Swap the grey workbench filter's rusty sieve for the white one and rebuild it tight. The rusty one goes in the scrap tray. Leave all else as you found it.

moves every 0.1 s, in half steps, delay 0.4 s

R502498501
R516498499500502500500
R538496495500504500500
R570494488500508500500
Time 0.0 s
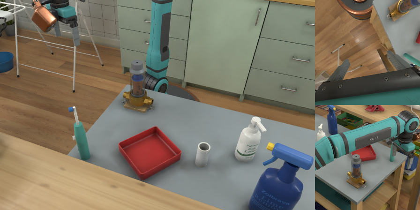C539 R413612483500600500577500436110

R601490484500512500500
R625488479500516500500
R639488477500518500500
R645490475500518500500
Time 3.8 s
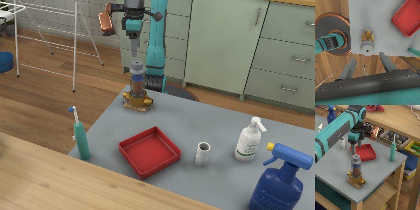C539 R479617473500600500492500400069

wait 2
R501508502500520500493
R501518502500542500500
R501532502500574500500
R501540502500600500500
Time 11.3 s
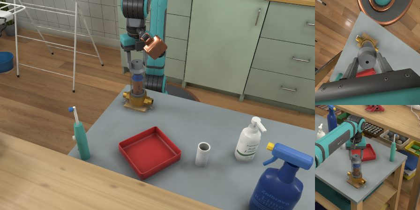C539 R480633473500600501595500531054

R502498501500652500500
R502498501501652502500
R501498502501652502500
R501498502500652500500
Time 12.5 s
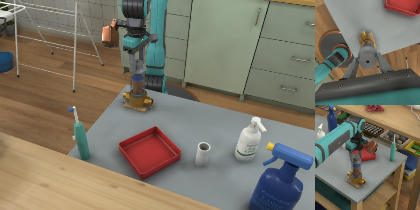C539 R480633473500600500443500418054

R501498502
R501498502500508500460
R501498502500502500460
R501498502500500500460
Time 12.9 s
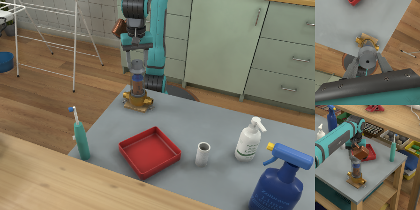C539 R480633473500600500402500481054

R502498501500500500490
R502498501500500500490
R502498501500500500490
hold
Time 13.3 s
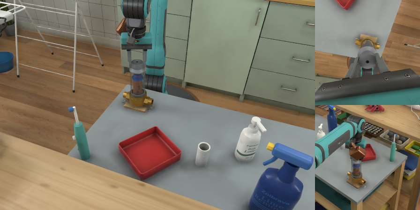C539 R480633473500600500400500492044

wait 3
R502498501500454500500
R502498501500408500500
R502498501500370500500
R502498501500354500500
R502498501500348500500
R502498501500346500500
R502498501500346500500
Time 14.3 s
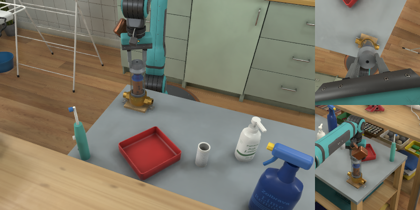C539 R480633473500600500403500475043

R503498503500346500500
R503498503500346500500
R503498503500346500500
R503498503500346500500
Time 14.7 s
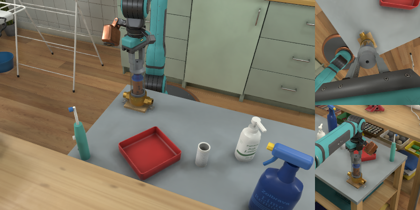C539 R480633473500600500442500419043

R503498503500346500500
R503498503500346500500
R503498503500346500500
R503498503500346500500
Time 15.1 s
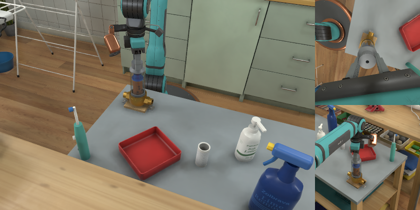C539 R480633473500600500530500405043

R503498503500346500500
R501498504500346500500
R501498504500346500500
R501498504500346500500
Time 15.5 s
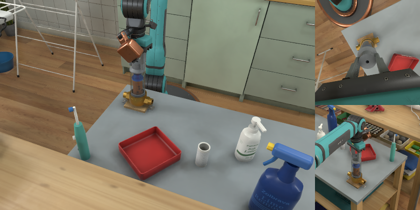C539 R480633473500600500591500458043

R501498504500346500500
R501498504500346500500
R501498504500346500500
R501498504500346500500
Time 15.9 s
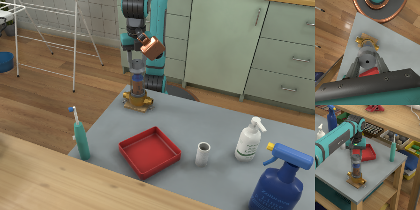C539 R480633473500600500592500538043

R501498504500346500500
R501498504500346500500
R501498502500346500500
R501498502500348500500
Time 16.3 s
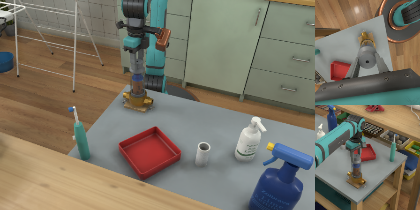C539 R480633473500600500535500594043

R501498502500356500511
R501498502500394500500
R501498502500438500500
hold
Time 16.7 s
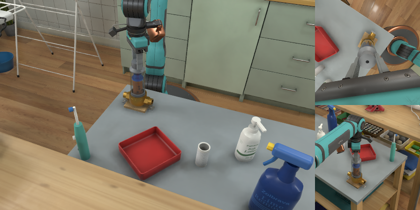C539 R480633473500600500453500589043

R501498502500498500500
R501498502500544500500
R501498502500590500500
R501498502500626500500
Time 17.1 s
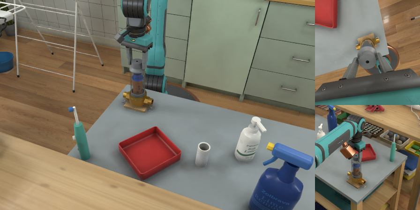C539 R480633473500600500411500546054

R501498502500644500500
R501498502500650500500
R501498502500652500500
R501498502500652500500
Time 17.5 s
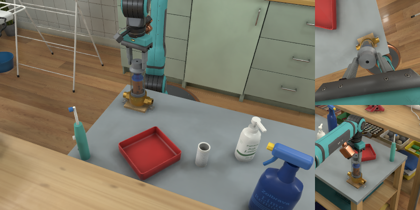C539 R480633473500600500417500556054

R502498501500652500500
R502498501500652500500
R502498501498652501500
R501498502498652501500
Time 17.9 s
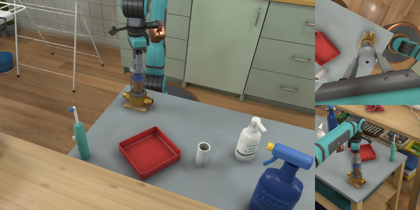C539 R480633473500600500481500598054

R501498502498654501500
R501498502500654500500
R501498502500652500500
R501498502500652500500
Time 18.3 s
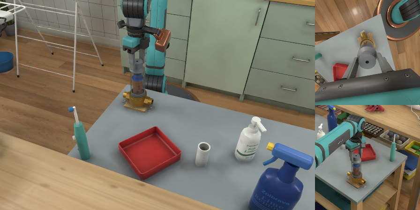C539 R480633473500600501560500580054

R501498502498652501500
R501498502498652501500
R501498502501652502500
R501498502500652500500
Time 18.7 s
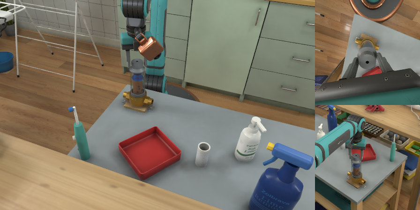C539 R480633473500600500600500510054

R502498501500652500500
R502498501500652500500
R501498504501652502500
R501498502501654502500
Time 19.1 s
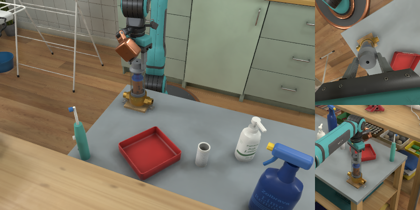C539 R480632473500600500575500434054

R501498502500654500500
R501498502500652500500
R501498502500652500500
R501498502502652499500
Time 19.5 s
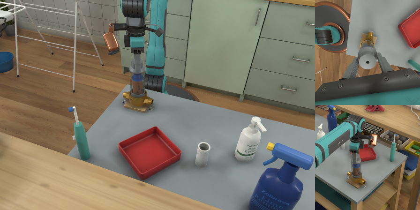C539 R480632473500600500502500400054

R502498501502646499500
R502498501500606500500
R502498501500562500500
R501498502
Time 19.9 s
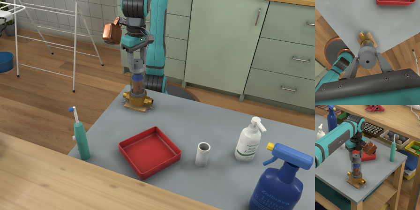C539 R480632473500600500428500431054

R501498502500508500460
R501498502500502500460
R501498502500500500460
R502498501500500500490
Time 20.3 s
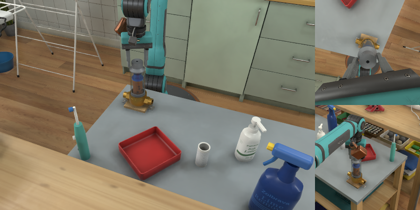C539 R480632473500600500401500488054

R502498501500500500490
R502498501500500500490
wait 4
R501498502500454500500
R501496502500408500500
R502496501500370500500
R502496501500354500500
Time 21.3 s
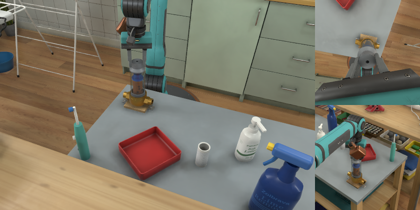C539 R480632473500600500400500492042

R502494501500350500500
R502494501500348500500
R503494503500348500500
R503494503500348500500
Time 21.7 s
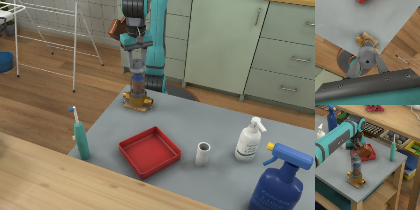C539 R480632473500600500410500457042

R503492503500348500500
R503492503500346500500
R503492503500346500500
R503492503500346500500
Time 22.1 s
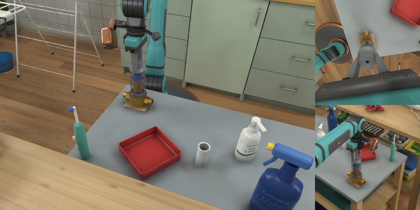C539 R480632473500600500480500402042

R503492503500348500500
R503492503500348500500
R503492503500348500500
R501492504500348500500
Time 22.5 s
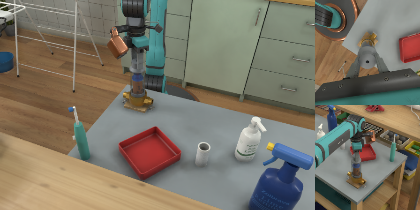C539 R480632473500600500559500419042

R501492504500348500500
R501492504500348500500
R501492504500346500500
R501492504500346500500
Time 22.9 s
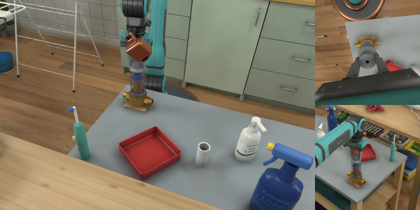C539 R480632473500600500599500488042

R501492504500346500500
R501492504500348500500
R501492504500348500500
R501496502500348500500
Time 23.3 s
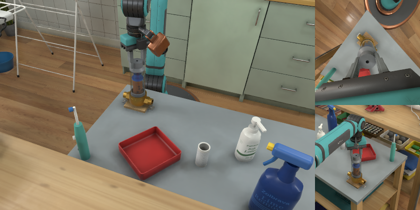C539 R480632473500600500582500557042

R500498500500348500500
R501498502500348500500
R501496502501348502500
R501496502501356502500
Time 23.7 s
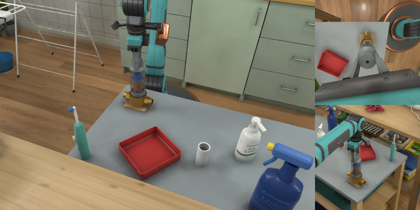C539 R480631473500600500514500599042

R501496502501394502500
R501498502500438500500
hold
hold
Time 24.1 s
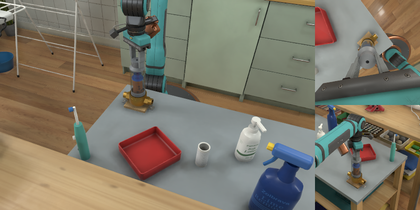C539 R480631473500600500429500570042

hold
hold
R501474502500516500500
R501446502500536500500
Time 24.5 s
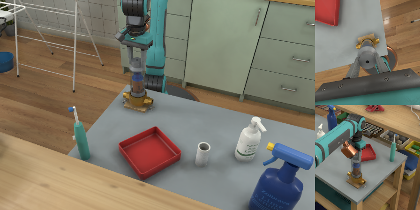C539 R480631473500600500408500540042

R501410502500562500500
R502382501500584500500
R502366501500598500500
R500364500500604500500
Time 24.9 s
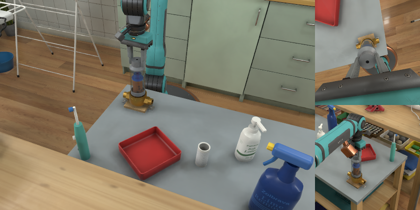C539 R480631473500600500409500541042

R488386489500606500500
R475418472500608500500
R455466446500608500500
R437508424500608500500
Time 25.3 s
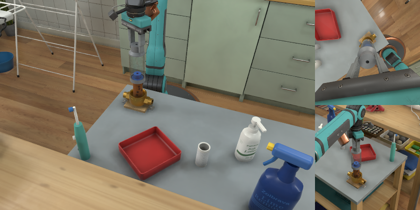C539 R480612473500600500437500578042

R425542411500608500500
R424566409500608500500
R434592423499608502500
R447612438499608502500
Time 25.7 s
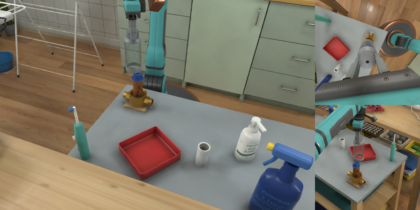C539 R476600468500600500490500600042

R466630462499608502500
R479638479498604501500
R492636494498590501500
R498626501498572501500
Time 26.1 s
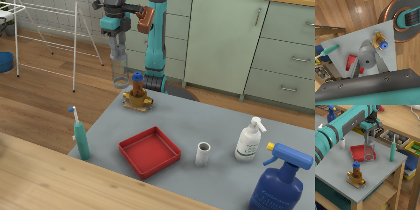C539 R464611454500600501547499588042

R501600504498546501500
R501572504
R501540502500510500500
R501520502
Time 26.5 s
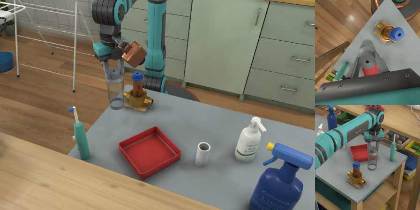C539 R461632450500600500586500551042

hold
hold
hold
hold
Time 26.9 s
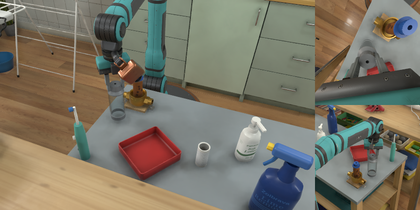C539 R461644450500600500593500537042

R501500502
R501504502
R501508502
R501510502
R501512502
R501512502
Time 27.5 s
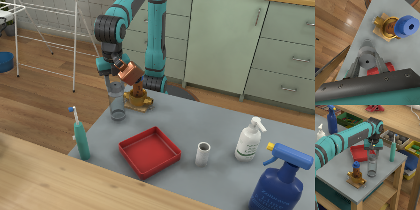C539 R461645450500600500593500537042

R501512502
R501512502
R501498502
hold
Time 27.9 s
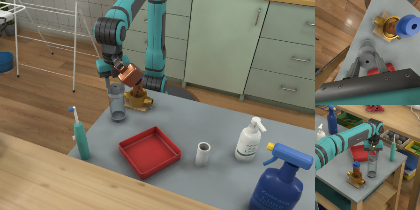C539 R461647450500600500593500537042

hold
hold
hold
hold
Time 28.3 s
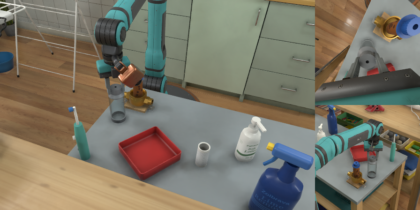C539 R461647450500600500593500537042

R501498502500500500517
hold
hold
hold
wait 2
